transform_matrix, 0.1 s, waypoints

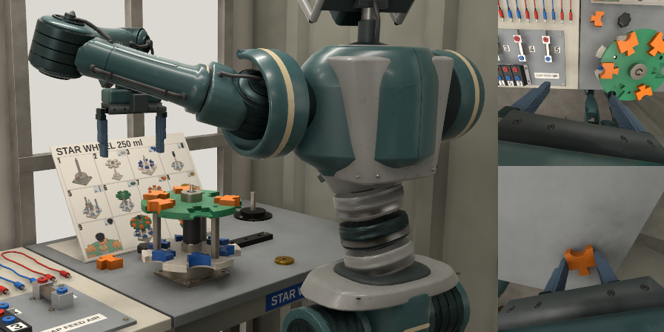R 494 -389 25, 0 0 -100, 68 -73 0, 47. L 378 300 311, 0 0 -100, 1 -100 0, 110. Base. Camera -879 831 527, 83 -53 -18, -54 -84 1
right matrix: 0.734 0.679 0.001 0.494 0.679 -0.734 -0.002 -0.389 -0.001 0.002 -1.000 0.025; gripper: 0.047
left matrix: 1.000 0.009 -0.004 0.378 0.009 -1.000 0.004 0.300 -0.004 -0.004 -1.000 0.311; gripper: 0.110
base: 0.000 0.000 0.000

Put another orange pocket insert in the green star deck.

right matrix: 0.728 0.686 0.003 0.493 0.686 -0.728 -0.002 -0.384 0.001 0.004 -1.000 0.037; gripper: 0.036
left matrix: 1.000 0.000 0.000 0.379 0.000 -1.000 0.000 0.300 0.000 0.000 -1.000 0.311
base: 0.000 0.000 -0.001
